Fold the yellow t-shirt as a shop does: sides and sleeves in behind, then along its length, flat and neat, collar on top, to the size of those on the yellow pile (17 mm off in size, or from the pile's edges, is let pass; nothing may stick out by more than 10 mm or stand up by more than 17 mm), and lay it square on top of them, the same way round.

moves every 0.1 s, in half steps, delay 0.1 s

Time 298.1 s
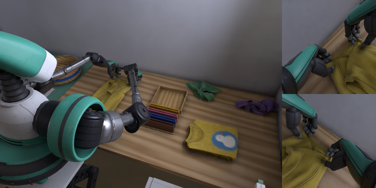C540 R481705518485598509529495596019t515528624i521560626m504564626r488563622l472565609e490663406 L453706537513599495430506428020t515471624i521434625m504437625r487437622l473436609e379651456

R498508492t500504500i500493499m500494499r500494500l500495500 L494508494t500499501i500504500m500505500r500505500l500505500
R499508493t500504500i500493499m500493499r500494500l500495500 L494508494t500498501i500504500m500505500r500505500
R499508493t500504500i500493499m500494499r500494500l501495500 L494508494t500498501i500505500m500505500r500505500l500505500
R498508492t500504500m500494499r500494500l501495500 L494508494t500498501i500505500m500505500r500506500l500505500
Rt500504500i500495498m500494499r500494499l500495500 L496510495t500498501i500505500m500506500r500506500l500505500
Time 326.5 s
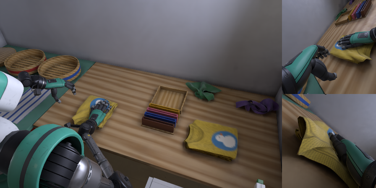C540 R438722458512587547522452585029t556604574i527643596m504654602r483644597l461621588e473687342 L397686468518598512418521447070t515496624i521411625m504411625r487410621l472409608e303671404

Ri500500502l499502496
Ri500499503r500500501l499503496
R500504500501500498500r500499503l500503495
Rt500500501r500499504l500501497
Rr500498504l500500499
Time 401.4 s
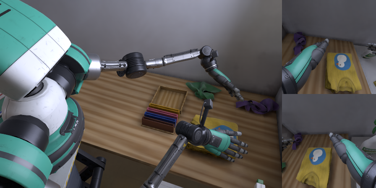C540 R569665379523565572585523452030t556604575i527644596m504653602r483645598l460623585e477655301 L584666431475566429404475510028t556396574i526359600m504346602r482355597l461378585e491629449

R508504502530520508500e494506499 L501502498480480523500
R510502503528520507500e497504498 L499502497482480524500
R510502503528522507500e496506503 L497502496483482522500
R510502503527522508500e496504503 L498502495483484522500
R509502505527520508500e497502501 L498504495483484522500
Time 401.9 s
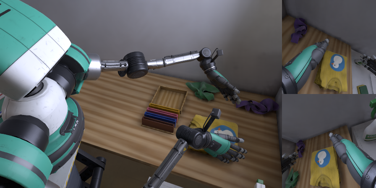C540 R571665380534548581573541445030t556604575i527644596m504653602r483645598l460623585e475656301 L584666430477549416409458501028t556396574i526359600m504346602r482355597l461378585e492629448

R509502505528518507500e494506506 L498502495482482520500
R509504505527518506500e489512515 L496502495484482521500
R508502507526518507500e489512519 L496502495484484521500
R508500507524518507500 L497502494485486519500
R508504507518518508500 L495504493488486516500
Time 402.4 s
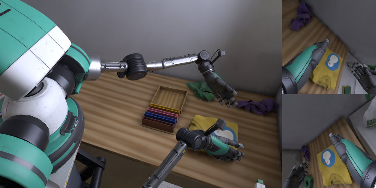C540 R574665382545530584560559446030t556604575i527644596m504653602r483645598l460623585e474658304 L583666428483531406420440495029t556396574i526359600m504346602r482355597l461378585e491631449

R509506508512516511500 L494504490494486515500
R510518515506512515500 L493516487504488514500
R512532520497510517500e520478525 L494530483514488512500
R513544521493510517500e530468517 L492540477515490511500
R513548521493510517500e531462515 L491546475514492508500
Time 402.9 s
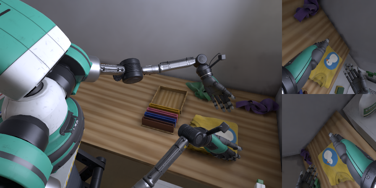C540 R577669385553528580545570445030t556604575i527644596m504653602r483645598l460623585e475657311 L583670425491528405430430486029t556396574i526359600m504346602r482355597l461378585e486638451

R510548519494508515500e527464517 L493544475514492508500
R509538517495506513500e521468519 L495536481512492507500
R504522509e513482514 L495522488507496504500
Re506494506
hold
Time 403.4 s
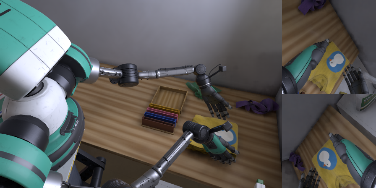C540 R580680390554538575533572439030t556604575i527644596m504653602r483645598l460623585e481649315 L581680420495538408436428474029t556396574i526359600m504346602r482355597l461378585e482644451

hold
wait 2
R502500501
R501502503e505494498 L499498497
R501504503e508490498 L498500495
R501506503e508490498 L497500494
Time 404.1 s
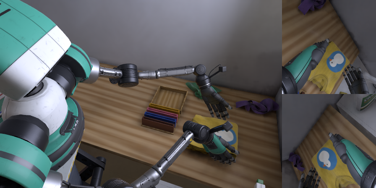C540 R580681390554538575533572439030t556604575i527644596m504653602r483645598l460623585e481648315 L581680420495538408436428474029t556396574i527359600m504346602r482355597l461378585e482644451

R502504505e506490501 L496498491
R502504505e506490501 L496500491
R501502507e508490502 L496500491
R503500506e508488502 L496500491
R502498508e509488505 L496498491
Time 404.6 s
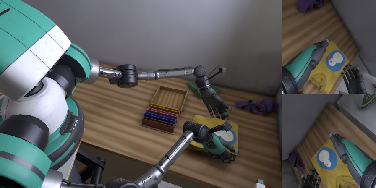C540 R581682391554538575533572439030t556604575i527644596m504653602r483645598l460623585e483646315 L580680418495538408436428473029t556396574i527359600m504346602r482355597l461378585e481645451

R502498508e508488507 L496498491
R502500508e506488506 L496500491
R501498510e508488507 L496498491
R502498508e508486507 L496498491
R502500508e506488506 L495500493
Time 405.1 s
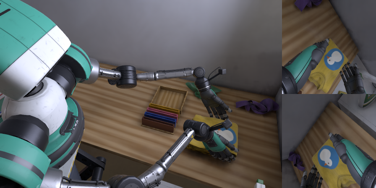C540 R582682394554538575533572439030t556604575i527644596m504653602r483645598l460623585e485642316 L579680415495538408436428473029t556396574i527358600m504346602r482355597l461378585e480646452

R501500507e506488506 L497498494
R502500505e506490506 L497500494
Re505492503
Lr500501501
L499500497499500502500
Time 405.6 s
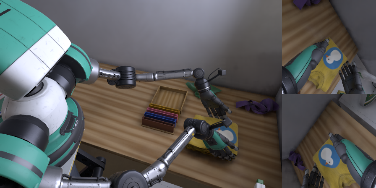C540 R582682395554538575533572439030t556604575i527644596m504654602r483645597l460623585e486640318 L579680414495539408436428473029t556396574i527358600m504346602r483355596l461378585e479647452

hold
Lr499501502
L500498500
Rr499499501 L499496502
L499494502
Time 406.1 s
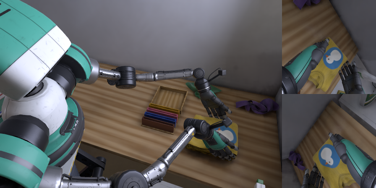C540 R582682395554538575533572439030t556604575i527644596m504654602r483645597l460623585e486640318 L579680414495539408436428473029t556396574i527358599m504346601r483355597l461378585e479647452

L502494501e501492507
L500490500e502492505
Rr501500500 L498488499e501496503
L497490496
R499500502 L498494495r500500499
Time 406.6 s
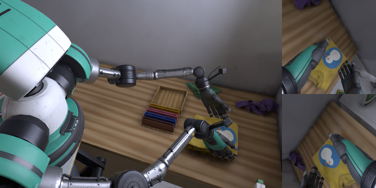C540 R582682395554538575533572439030t556604575i527644596m504654602r482645597l460623585e486639318 L579678414495538408436428474029t556396574i527358599m504346601r482356598l461378585e479646453

L498496495
L497498494
Rr499500500 L497500494
L497500494
hold
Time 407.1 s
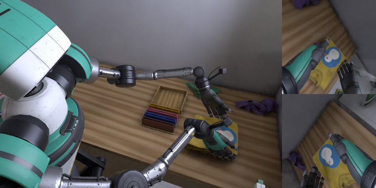C540 R582682395554538575533572439030t556604575i527644596m505654602r483645597l460623585e486639318 L578677412495538408436428473029t556396574i527358599m504346601r482356597l461378585e479646453

Ll500500501
hold
hold
hold
Rr500499501
Ll500500499
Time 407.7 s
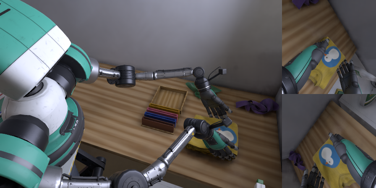C540 R582682395554538575533572439030t556604575i527644596m505654602r482645597l460623585e486639318 L578678412495538408436428473029t556396574i527358599m504346601r482356597l461377586e479646453

R498498492 L502498505
R492496477e506498464 L506496517i500498497
R488492468501500498500 L511492529498502499500
R488486468503498495500 L512486532496504495500
R487474470503494490500 L513478535491506492500l500500501
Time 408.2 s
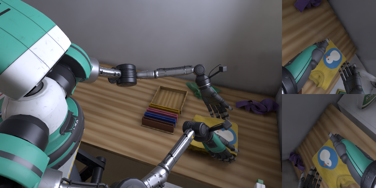C540 R581680391555537575534572439030t556604575i527644596m504653602r482645598l460623585e487639312 L580677416494537407436428475029t556396574i526359600m504346601r482356597l461377585e480645453

R486458472505492487500 L514468540487508490500
R485448473506490485500 L511462541484508491500
R486444476505490482500 L512460539483510490500
R486452481504488481500 L510470531488512489500
R487470486500488484500e486514467 L508482518496512486500l500500499
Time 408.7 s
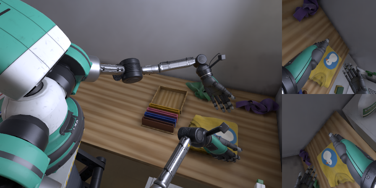C540 R577668384553527580548569445030t556604575i527644596m504653602r482645598l460623585e485642297 L583668426489525404428431490029t556396574i526359600m504346601r482356597l461377586e486637451

R490484490493486487500e486518483 L505492512504512484500
R492492493483484490500e492508489 L503496511511514481500
R492494493477482492500 L503496511515516481500
R490498494476482493500 L504498509517516482500
R490496494474482493500 L505496507516516479500
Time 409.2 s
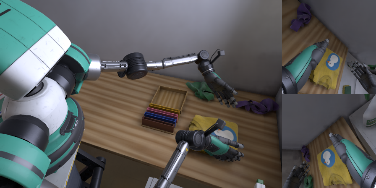C540 R574665382544533584562556445030t556604575i527644596m504653602r482645598l460623585e483643291 L583666429481534408417444497029t556396574i526359600m504346601r482356597l461377585e491630448

R491498495473480494500 L503496506516516479500
R491496495473480494500 L501496507518516480500l500500501
R490498497472480493500 L501496507519516479500
R490496497473480492500 L501498507517516478500
R490496497473480492500 L500498504517518478500
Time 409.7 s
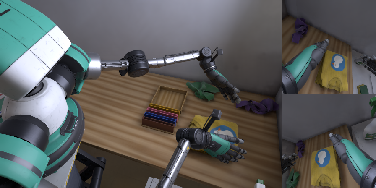C540 R571665380532551580575538446030t556604575i527644596m504653602r482645598l460623585e486638288 L584666432476553418408461502029t556396574i526359600m504346601r482356597l461377585e493626448

R490498497472480493500e510472494 L500498504516518479500
R490498497472480493500e512470495 L497498505518516480500
R490498497472480493500 L497496505517516478500
R491500500472480493500 L495498504517518478500
R490498501473480492500 L496496503517518478500
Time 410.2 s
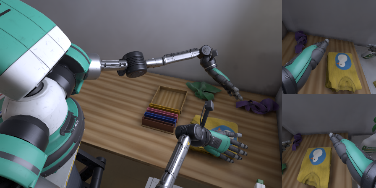C540 R568665379522569569587519454030t556604575i527644596m504653602r482645598l460623585e488632287 L584666434476570432403479513029t556396574i526359600m504346601r482356597l461377586e491629450

R490498501473480492500 L496500503516518479500
R491500500472482493500 L495500502516516479500
R493498501473482494500 L495500502516516479500
R492500502474480493500 L494500503516516479500
R492500502474482493500 L493500501516516479500
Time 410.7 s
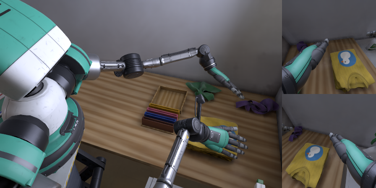C540 R566666379516583553594503467030t556604575i527644596m504653602r482645598l460623585e490627288 L583667435482584448404495527029t556396574i526359600m504346601r482356597l461377586e487633453

R492502502474482493500e508476507 L491502500515516481500
R492502502474482493500 L493500501515516481500
R492502502476482493500 L493500501514516483500
R494504503478484494500 L491504500514514483500
R494504503478484494500 L493502501514514483500
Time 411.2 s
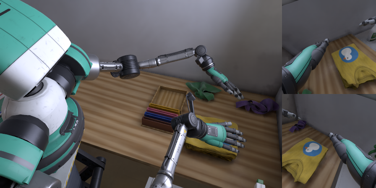C540 R564667379514592535598491484030t556604575i527644596m504653602r482645598l460623585e492621289 L581668436491593463409507541029t556396574i526359600m504346601r482356597l461377586e483636457

R494504503478486494500 L493502501513514485500
R495502502480486495500 L491502500511512485500e484506516
R495504502481486494500 L491504500511512485500
R496504503482488495500 L493502501511512485500
R495502504484488496500 L492502498510510487500
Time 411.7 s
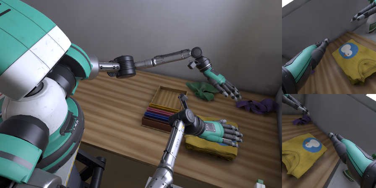C540 R562668379516597519599484500030t556604575i527644596m504653602r482645598l460623585e493619292 L580669437501597475416514553029t556396574i526359600m504346601r482356597l461377586e479639460

R496504503484490496500 L493502501509508489500
R496504503486490497500 L493504501509508489500
R497502501490492497500 L494502499507506492500
hold
hold
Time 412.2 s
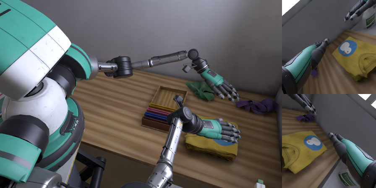C540 R561669379518598509598481511030t556604575i527644596m504653602r482645598l460623585e494617294 L579669437509598482421518559029t556396574i526358600m504346601r482356597l461377586e475641463

hold
hold
L502504492499498497500
L502510485498496495500
L501518478498494495500
L502520476498492495500
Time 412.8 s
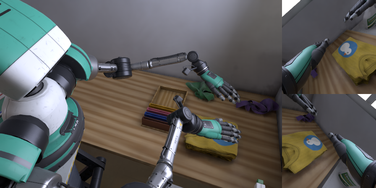C540 R562669379518598509598481511030t556604575i527644596m504653602r482645598l460623585e494617294 L579671435511598482421520557029t556396574i526358599m504346601r482356597l461377586e474642463

L503522474498492495500
L503524474499492493500
L502528471498490492500
L502528471499490490500
L502530471499490490500
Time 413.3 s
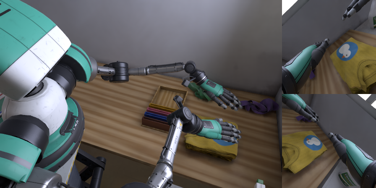C540 R562669379518598509598481511030t556604575i527644596m504653602r482645598l460623585e494617294 L580678428519597482417525550029t556396574i526358599m504346601r482356597l461377586e471647462

L503532474499490490500
L504534477497488489500
L503536479497488489500
L502536480499488490500
L504536481498488492500
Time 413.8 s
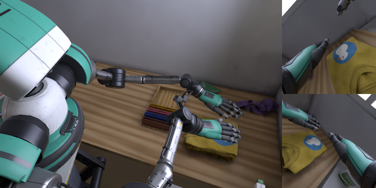C540 R562669379518598509598481511030t556604575i527644596m504653602r482645598l460623585e494617294 L582687421529594483416534541029t556396574i526358599m504346601r482356597l461377586e466653459

L503536483498490492500
L502536488499490490500
L502536492499490490500
L503534495498490492500
L503534495498494495500
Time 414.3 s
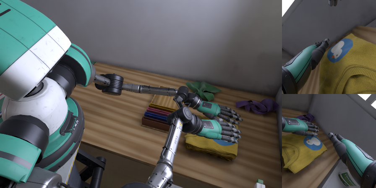C540 R562669379518598509598481511030t556604575i527644596m504653602r482645598l460623585e494617294 L583696418539591485415541532029t556396574i526358599m504346601r482356597l461377586e463659455

L503534495
L502530497499500497500
L503526499
L500526500499500497500
L501520498
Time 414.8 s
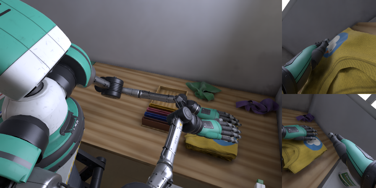C540 R562669379518598509598481511030t556604575i527644596m504653602r482645598l460623585e494617294 L584705417541590485416544531029t556396574i526358599m504346601r482356597l461377586e462661452

L501512498
hold
hold
hold
L500502500
L500506500
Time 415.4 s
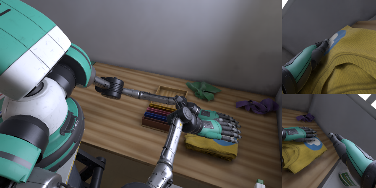C540 R562669379518598509598481511030t556604575i527644596m504653602r482645598l460623585e494617294 L584707417542589484416545531029t556396574i526358599m504346601r482356597l461377586e463662451

L498510499
L498510499
L500510500
L500510500
L500510500
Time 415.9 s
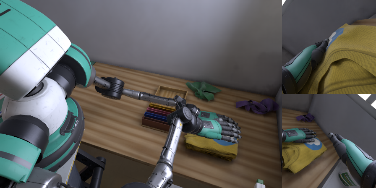C540 R562669379518598509598481511030t556604575i527644596m504653602r482645598l460623585e494617294 L584710417542589484416545531029t556396574i526358599m504346601r482356597l461377586e463662451

L500510500
L500510500
L500512500i501498497
L500512500i501498497
L499514502i501498496r501500501
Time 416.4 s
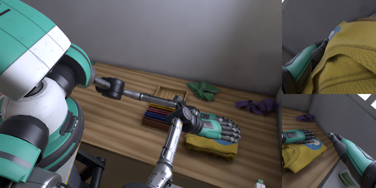C540 R561669379518598509598481511030t556604575i527644596m504653602r482645598l460623585e494617294 L584712417542589484416545531029t556396574i527357598m504346601r482355597l461377586e464662450

L499516502i501498496m501501501
L499518502i501498496
L499520502i501498495
L500500500i501497493m500501502r500502502
Li501496492m500502502r500502503
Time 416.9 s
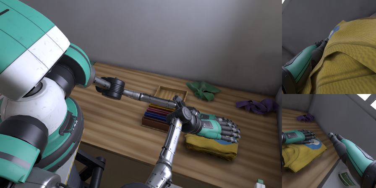C540 R561669379518598509598481511030t556604575i527644596m504653602r482645598l460623585e494617294 L584713417543589484417546530030t556396574i527355596m505346601r483354596l461377586e464661450

Lt499500501m500502502
L500504500500500500500i499501502r499502502
Lt499500501i499504507r499501501
Li499505508
Li500503504r500501501
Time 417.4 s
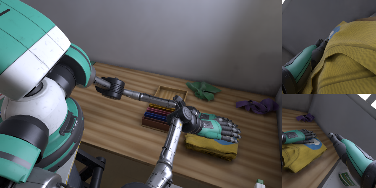C540 R561669379518598509598481511030t556604575i527644596m504653602r482645598l460623585e494617294 L584712417543589484417546530030t555396574i527355594m505347602r482355597l461377586e464661450

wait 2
Lm499501501
hold
L499506502r500501501
L501508503500500500500i499500501
L502508501501500498500
L502508501501500498500
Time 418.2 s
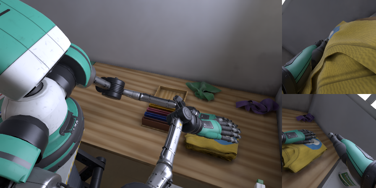C540 R561669379518598509598481511030t556604575i527644596m504653602r482645598l460623585e494617294 L584712417544588484417547531030t555396574i527356596m504347602r482355598l461377586e464661450

L500510500t500501501
L502512501500500500500i500501501
L502512501498500499500m500500501
Lr500501500
Lt499500500
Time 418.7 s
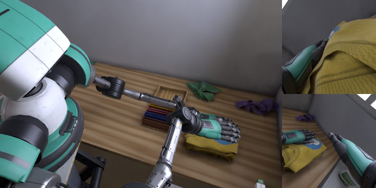C540 R561669379518598509598481511030t556604575i527644596m504653602r482645598l460623585e494617294 L585712417546587483418549530030t555397575i526357597m504346602r482356598l461377586e464661451

Lt498499500m501500500
Lt497499500m501499498
Lt496499500i501501500r500500501
Lm500501500
Lm500501501r500500501
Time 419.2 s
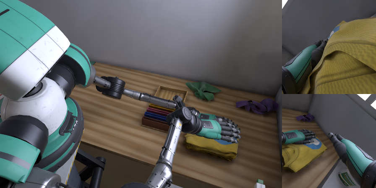C540 R561669379518598509598481511030t556604575i527644596m504653602r482645598l460623585e494617294 L585713417545587483418548530029t553395574i527357597m505346601r482355597l461377586e465661451

L498506499t498499501
L498496499t499500501
L498486499t499500501
L498476499502500501500i499499500
L498470499
